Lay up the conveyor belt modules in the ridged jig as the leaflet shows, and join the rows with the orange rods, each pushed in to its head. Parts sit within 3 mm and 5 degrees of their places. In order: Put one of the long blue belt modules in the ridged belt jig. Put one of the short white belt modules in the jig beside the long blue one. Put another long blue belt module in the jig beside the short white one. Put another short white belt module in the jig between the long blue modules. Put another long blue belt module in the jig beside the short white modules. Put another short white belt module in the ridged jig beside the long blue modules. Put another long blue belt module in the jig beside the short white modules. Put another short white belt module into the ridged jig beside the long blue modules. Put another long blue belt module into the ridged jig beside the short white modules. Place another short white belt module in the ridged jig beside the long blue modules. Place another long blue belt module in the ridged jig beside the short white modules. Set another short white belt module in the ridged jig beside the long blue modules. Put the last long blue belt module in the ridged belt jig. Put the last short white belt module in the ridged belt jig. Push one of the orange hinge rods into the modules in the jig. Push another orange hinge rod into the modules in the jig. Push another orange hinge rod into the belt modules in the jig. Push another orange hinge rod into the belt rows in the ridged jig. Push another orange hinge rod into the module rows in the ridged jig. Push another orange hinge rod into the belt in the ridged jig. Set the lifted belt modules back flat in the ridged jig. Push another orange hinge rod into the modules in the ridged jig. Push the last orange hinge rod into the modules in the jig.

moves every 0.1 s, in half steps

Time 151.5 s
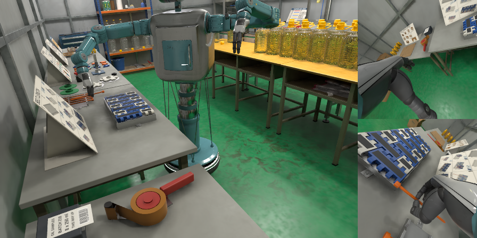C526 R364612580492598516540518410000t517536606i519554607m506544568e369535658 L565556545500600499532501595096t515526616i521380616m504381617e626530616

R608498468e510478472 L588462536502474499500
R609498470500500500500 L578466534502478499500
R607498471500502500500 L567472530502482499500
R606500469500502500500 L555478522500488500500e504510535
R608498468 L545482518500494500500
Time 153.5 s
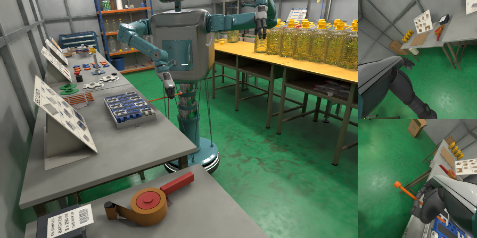C526 R480613546490598515535518408000t517536606i519554607m506544568e424535607 L593544557500600500511500599096t515526616i521380616m504381617e629532634

R531538491e530554498
R514534496e514542503
R504526498e507532501
R500516500e501522502
R500508500e499516503
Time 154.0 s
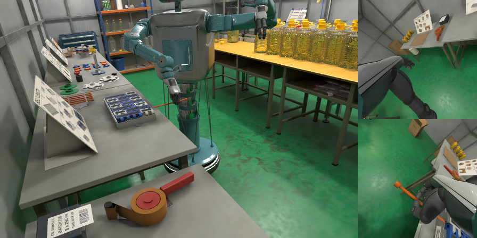C526 R484620545490598515535518408000t517536606i519554607m506544568e428546607 L592544557500600500511500599096t515526616i521380616m504381617e629532634

R500502500e500512500
Re498512501
hold
hold
hold
hold
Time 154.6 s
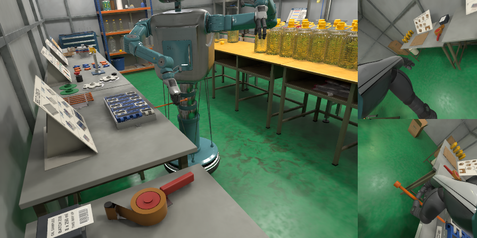C526 R484621545490598515535517408000t517536606i519554607m506544568e428548607 L592544557500600500511500599096t515526616i521380616m504381617e629532634

R497500499
R495500498499502503500e497508503
R492500497e497512503
R490500498e495512504
R490500498e493510503
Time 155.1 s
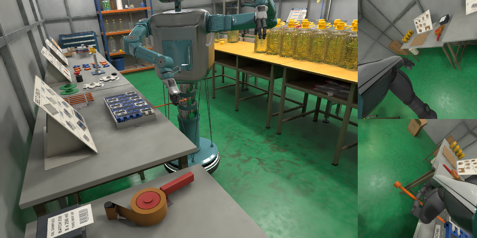C526 R482621545489598515534517408000t517536606i519554607m506544568e427550608 L592544557500600500511500599096t515526616i521380616m504381617e629532634

R493500499e494510502
R493502499499500503500e495510504
R492500497e497510503
R492500497t501502500e495512504
R491498495e495512504
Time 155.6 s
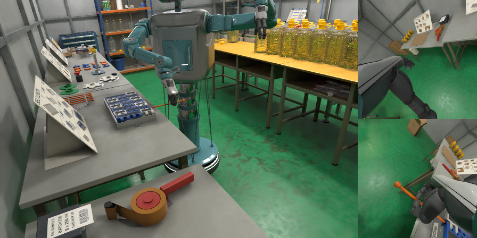C526 R480621544488598514534517408000t517536606i519554607m506544568e426552609 L592544557500600500511500599096t515526616i521380616m504381617e629532634

R489500496e495510504
R491500495e497510503
R492500497e497508503
R492500497
R492500497
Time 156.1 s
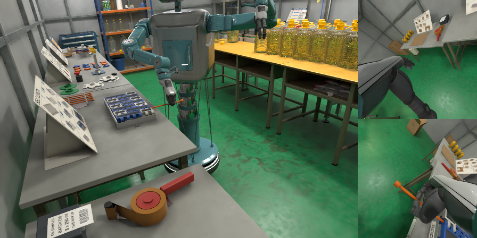C526 R478620543488598514534517408000t518536606i519554608m506544568e425555610 L592544557500600500511500599096t515526616i521380616m504381617e629532634

R492500497
R494500496
hold
R500500500
hold
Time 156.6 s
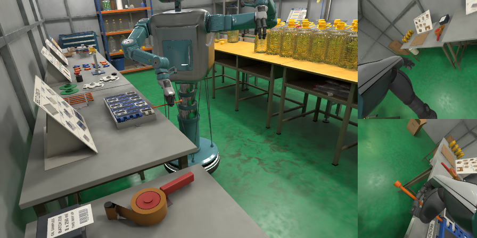C526 R477620542488598514534517408000t518536606i519554608m506544568e425555610 L592544557500600500511500599096t515526616i521380616m504381617e629532634

hold
R492500497
R482500493
R469500485
R461500480
R454500481
